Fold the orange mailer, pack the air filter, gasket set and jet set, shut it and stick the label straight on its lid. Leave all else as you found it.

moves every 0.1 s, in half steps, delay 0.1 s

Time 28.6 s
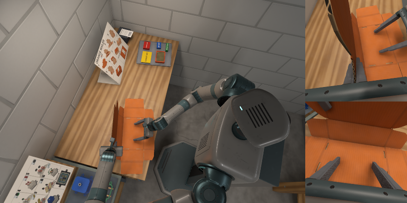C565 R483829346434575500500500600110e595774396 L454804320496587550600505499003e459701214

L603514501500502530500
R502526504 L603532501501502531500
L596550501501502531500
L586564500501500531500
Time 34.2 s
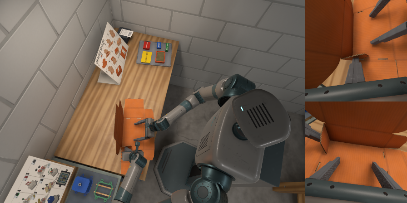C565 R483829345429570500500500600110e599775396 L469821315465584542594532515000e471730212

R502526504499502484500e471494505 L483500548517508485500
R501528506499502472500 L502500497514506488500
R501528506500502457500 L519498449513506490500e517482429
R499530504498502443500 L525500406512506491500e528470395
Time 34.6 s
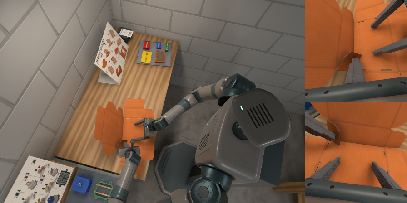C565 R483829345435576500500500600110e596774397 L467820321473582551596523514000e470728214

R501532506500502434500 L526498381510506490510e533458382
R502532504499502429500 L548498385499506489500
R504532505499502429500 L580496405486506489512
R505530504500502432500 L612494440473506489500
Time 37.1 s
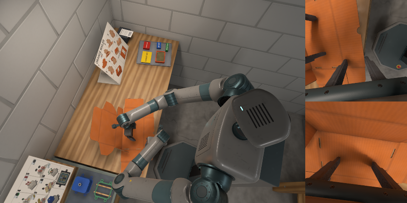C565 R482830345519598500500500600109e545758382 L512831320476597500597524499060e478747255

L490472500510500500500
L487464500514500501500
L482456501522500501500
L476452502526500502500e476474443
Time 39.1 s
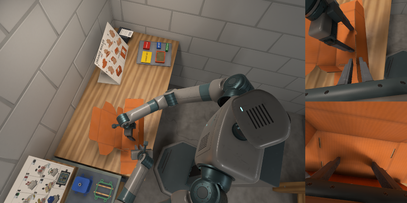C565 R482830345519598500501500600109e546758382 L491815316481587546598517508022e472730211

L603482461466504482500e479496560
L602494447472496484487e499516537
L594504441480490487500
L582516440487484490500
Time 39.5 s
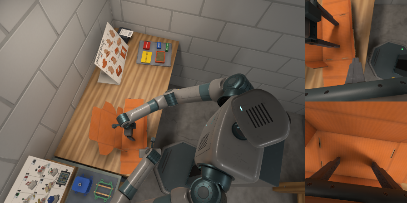C565 R482830345519598500501500600109e545758382 L508812310491595531600508505000e468729220

L556536447495480491500
L530552458499478492500
L509546472502482494500
hold
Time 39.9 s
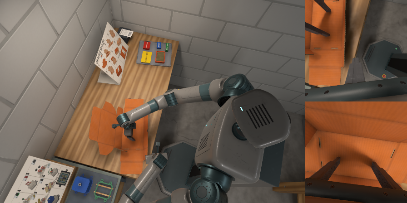C565 R482830345519598500501500600109e546758382 L516818301493596527599503516000e473735217

L500508497501496498500
hold
hold
hold
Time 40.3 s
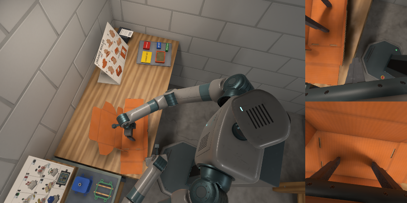C565 R482830345519598500501500600109e546758382 L516820300493596528598502519000e475737213

L502500501
hold
L503500502
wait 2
L466500504507490498500e494480478
L431502505512482494500
L400502506517470491500
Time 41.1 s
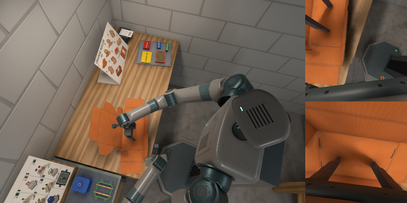C565 R482830345519598500501500600109e546758382 L514820301493595529598501521000e475737213

L393502508520466487500
L394500522521460486500
L404500539522456484500e502484474
L424500565523452483500e503506502
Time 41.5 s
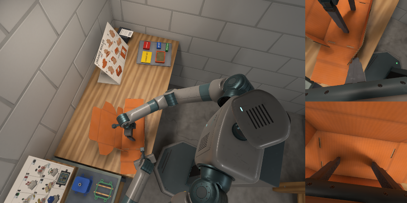C565 R482830345519598500501500600109e546758382 L498821302493592538591491539000e475730203

L450498585523450483500
L484498599522452481500
L510498599522454481500
L520498576521456483500
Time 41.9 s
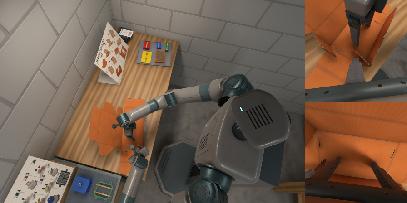C565 R482830345519598500501500600109e546758383 L490821315491588547576475560000e476733205

L517500543519458485500
L499498492518464486500
L482500445517468488500e540494419
L477500402514470488500e544470387
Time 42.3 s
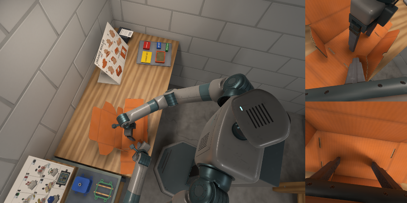C565 R482830345519598500501500600109e546758382 L491820321487584554557462573000e483742207

L484502379510470487527e544458380
L486504381491468483500
L482506395468466476540
L471510422450462469530
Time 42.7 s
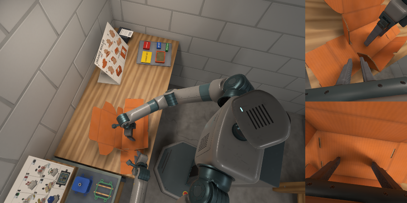C565 R482830345519598500501500600109e546758383 L488821302485584553540457581041e489737189

L466516443437458467540
L462520461432458467527
L464522472433460469505
L472532484447470477500
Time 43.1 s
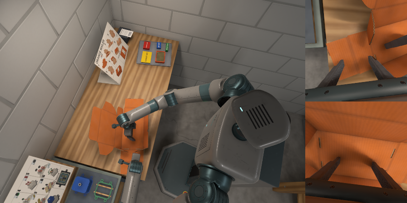C565 R482830345519598500501500600109e546759383 L482824292493598520513481597088e482734196

L485544491465480486500e477518576
L495548496
L498542499
L500528500
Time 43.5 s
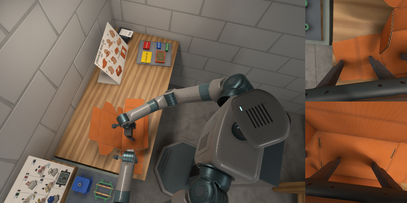C565 R482830345519598500501500600109e546758382 L480831290500600500501500600088e477737209

hold
hold
hold
R512504504
R513482510498500496482
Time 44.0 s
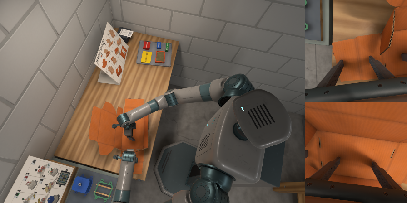C565 R482830345518598500501500600109e545758382 L480831290500600500501500600088e477738210

R511462529496500502500
R505446552494500511466
R500440581493502520500
R505446602489502524474
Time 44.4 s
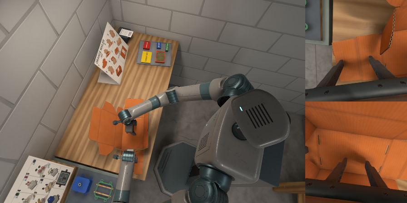C565 R483824352514599497501503600061e550759391 L480831290500600500501500600088e477738210

R516448613486502527500
R532450613482502529481
R554448607481504528500e629492617
R571450601478504529483
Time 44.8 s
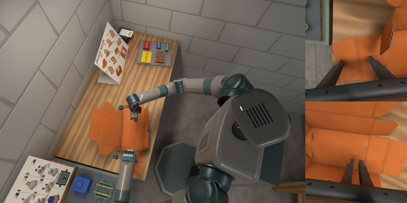C565 R486816368500599490501510599017e562758404 L480831290500600500501500600088e477738210

R589452594478504526500
R601464585477504523500
R608492566482502517500
R604526545
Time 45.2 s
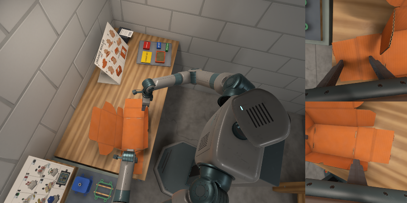C565 R500809384485596478501523597000e587756422 L480831290500600500501500600088e477738210

R573556523495500504500
R528568509
R474556500
R435536496
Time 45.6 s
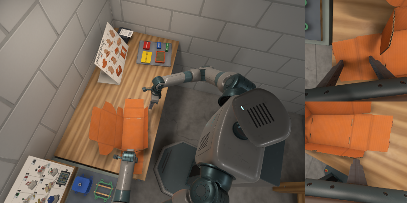C565 R511817388482595474501526596000e605755427 L480831290500600500501500600088e477738210

R412516490
R405506482
R412502463
R426500443
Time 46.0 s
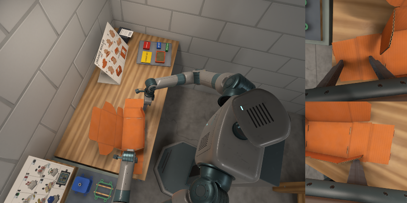C565 R496820386483595474501526596000e591758421 L480831290500600500501500600088e477738210

R450498424
R476498413
R502498408
R519498416
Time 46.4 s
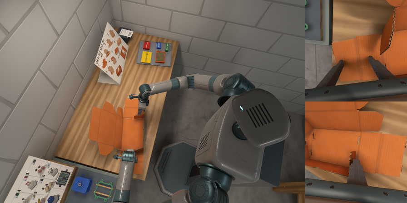C565 R490820375483595475501526597000e584761415 L480831291500600500501500600088e477738210

R520500445
R509500482
R490500533
R477502573
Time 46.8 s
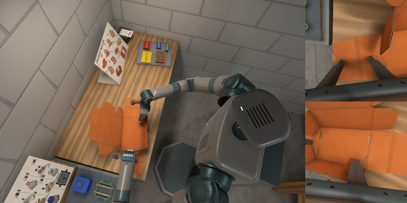C565 R493820366482595475501526597000e584764411 L480831291500600500501500600088e477738210

R480502611
R493500624
R501498597
R503498555
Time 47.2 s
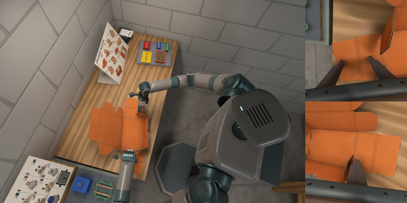C565 R490820383483595474501526597000e584759417 L480831291500600500501500600088e477738210

hold
hold
hold
hold
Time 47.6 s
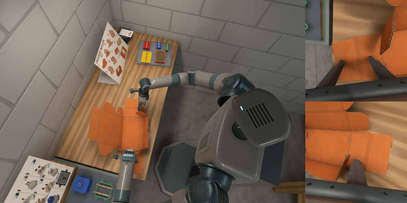C565 R490820387482595474501526596000e585758420 L480831291500600500501500600088e477738210

hold
hold
R498502499
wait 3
R460498532491502505500
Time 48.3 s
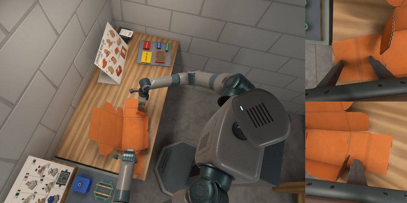C565 R490821387482595474501526597000e585758420 L480831291500600500501500600088e477738210

R421498563483504509500
R382498581476504514500
R365498570475504513500
R355500550476506514500
